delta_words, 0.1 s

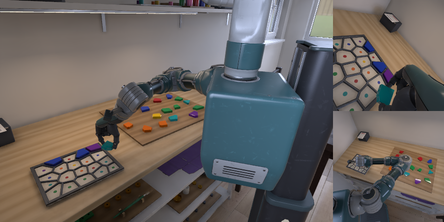R -199 438 652, -1 100 -1, -90 0 43, 23, tips 15 20 124, 15 71 125, 7 45 62, -10 42 56, -22 42 51. Base. Camera 503, 1 42 91, 100 -2 0

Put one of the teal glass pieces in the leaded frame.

R left 4 down 10 near 21 cw 11 close 15t501511498i501490498m500500500r500500500l501499500 B500500500
